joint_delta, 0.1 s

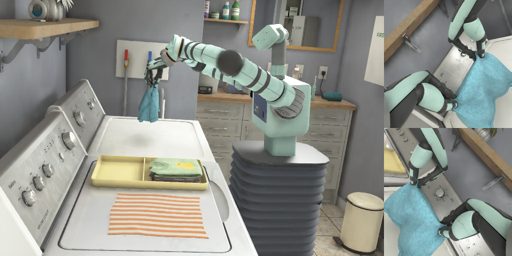R joints 96 56 -56 96 101 -94 74, 566 -118 250, 10 3 -99, 96 28 11, 1, tips 13 31 105, 19 43 106, 3 45 105. L joints 118 44 -84 84 106 -73 70, 571 -6 251, 9 -3 -100, -92 38 -10, 0, tips 12 -30 105, 18 -41 105, 3 -43 105. Torso joints 269. Base. Camera 676 1696 529, -16 -95 -26, -99 14 8

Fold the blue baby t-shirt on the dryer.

R503495498497499498502499t502524490i497485493m501494497 L498505501503500502497500t503477491i498514493m500505497 B501521498
